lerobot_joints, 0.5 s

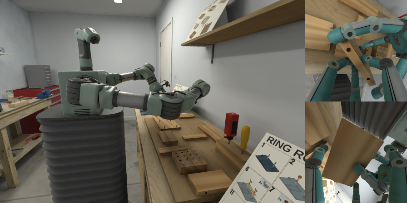R joints 80 19 -72 66 -84 119 57, 467 2 236, -62 60 -50, -36 34 87, 142, tips 0 -82 146, 70 41 146, -71 41 146. L joints 97 28 -83 126 -133 96 27, 455 13 236, 38 -31 -87, 62 -61 49, 9, tips 0 22 146, 7 -6 144, -3 -6 145. Torso joints 404. Base. Camera 229 -854 462, 17 96 -22, 98 -18 -1
{"right_j1.pos": 80.1, "right_j2.pos": 19.4, "right_j3.pos": -71.7, "right_j4.pos": 66.2, "right_j5.pos": -84.4, "right_j6.pos": 118.7, "right_j7.pos": 56.8, "right_grip.pos": 100, "right_thumb_x.pos": 0.0, "right_thumb_y.pos": -81.8, "right_thumb_z.pos": 146.3, "right_index_x.pos": 70.4, "right_index_y.pos": 41.1, "right_index_z.pos": 146.2, "right_middle_x.pos": -70.7, "right_middle_y.pos": 41.1, "right_middle_z.pos": 146.3, "left_j1.pos": 97.1, "left_j2.pos": 28.3, "left_j3.pos": -82.5, "left_j4.pos": 126.3, "left_j5.pos": -133.2, "left_j6.pos": 96.1, "left_j7.pos": 26.9, "left_grip.pos": 6, "left_thumb_x.pos": 0.0, "left_thumb_y.pos": 22.3, "left_thumb_z.pos": 145.8, "left_index_x.pos": 6.9, "left_index_y.pos": -5.7, "left_index_z.pos": 143.6, "left_middle_x.pos": -3.4, "left_middle_y.pos": -5.5, "left_middle_z.pos": 145.3, "t1.pos": 404.3, "forward.pos": 0.0, "left.pos": 0.0, "turn_left.pos": 0.0}

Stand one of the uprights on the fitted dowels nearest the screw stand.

{"right_j1.pos": 86.5, "right_j2.pos": 19.1, "right_j3.pos": -76.6, "right_j4.pos": 56.5, "right_j5.pos": -86.5, "right_j6.pos": 128.3, "right_j7.pos": 45.7, "right_grip.pos": 100, "right_thumb_x.pos": 0.0, "right_thumb_y.pos": -81.6, "right_thumb_z.pos": 146.4, "right_index_x.pos": 69.5, "right_index_y.pos": 40.9, "right_index_z.pos": 145.9, "right_middle_x.pos": -70.6, "right_middle_y.pos": 41.0, "right_middle_z.pos": 146.4, "left_j1.pos": 97.1, "left_j2.pos": 28.4, "left_j3.pos": -82.5, "left_j4.pos": 126.3, "left_j5.pos": -133.2, "left_j6.pos": 96.1, "left_j7.pos": 26.9, "left_grip.pos": 7, "left_thumb_x.pos": 0.0, "left_thumb_y.pos": -0.2, "left_thumb_z.pos": 134.4, "left_index_x.pos": -14.7, "left_index_y.pos": 8.1, "left_index_z.pos": 126.8, "left_middle_x.pos": 17.6, "left_middle_y.pos": 13.5, "left_middle_z.pos": 126.2, "t1.pos": 404.3, "forward.pos": -0.1, "left.pos": 0.0, "turn_left.pos": 0.0}
